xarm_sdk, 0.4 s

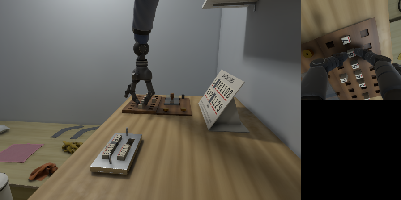R 636 -624 847, 0 0 -100, 34 94 0, 64, tips 0 -19 177, 15 18 179, -15 118 160. Base. Camera -299 -848 1122, 94 18 -27, 19 -98 -1
arm.set_servo_cartesian([635.6, -623.8, 846.9, -179.9, -0.2, 160.1])
arm.set_gripper_position(359)
arm.move_thumb(0.0, -18.7, 177.0)
arm.move_index(15.2, 18.0, 178.7)
arm.move_middle(-15.2, 118.3, 160.3)
base.move(0.0, 0.0, 0.0)

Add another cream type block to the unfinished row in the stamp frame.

arm.set_servo_cartesian([635.6, -623.8, 846.8, -179.9, -0.2, 160.1])
arm.set_gripper_position(270)
arm.move_thumb(0.0, -13.4, 175.0)
arm.move_index(15.2, 9.3, 174.9)
arm.move_middle(-15.2, 118.5, 160.1)
